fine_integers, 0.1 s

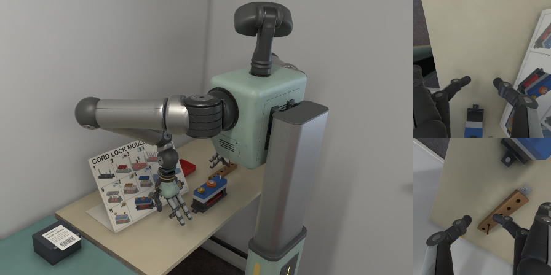R 343 -323 106, -2 -25 -97, 70 69 -19, 38, tips 0 -29 144, 23 101 131, 0 27 146, -23 100 131. L 288 155 93, 0 0 -100, 100 9 0, 42, tips 0 30 145, 23 -102 129, 0 -29 147, -23 -100 131. Base. Camera -600 1012 1018, 58 -69 -44, -74 -67 8
34340,-32296,10563,11573,28108,-3730,3823,0,-2885,14437,2303,10077,13086,0,2709,14646,-2303,10029,13127,28848,15507,9306,-21141,-23203,-32,4154,0,3037,14490,2303,-10239,12908,0,-2887,14667,-2303,-10048,13111,0,0,0

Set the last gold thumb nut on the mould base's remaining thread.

35223,-37688,9333,13948,26413,-4298,3799,0,-2900,14431,2303,10318,12824,0,2720,14641,-2303,10356,12804,28856,15539,9300,-21138,-23204,-35,4169,0,3071,14482,2303,-10198,12951,0,-2898,14661,-2303,-10323,12841,-7,-9,-1
